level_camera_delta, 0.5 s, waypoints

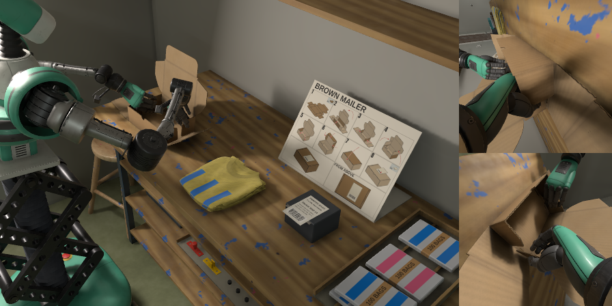R -166 1001 1610, 35 93 11, -62 14 78, 12, tips 15 32 125, 21 59 126, 4 59 126, -12 62 122, -28 63 109. L -313 1026 1774, 61 61 50, -52 -17 84, 0, tips 14 -42 122, 21 -55 126, 2 -50 125, -12 -48 120, -27 -49 110. Base. Camera 1060, 0 58 82, 100 0 0

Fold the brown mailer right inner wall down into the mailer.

R501501502500500500488t501511499i500489499m500491499r500489500l500489500 L497519501500498501500t507462478i498524488m504512494r500502499l499499500
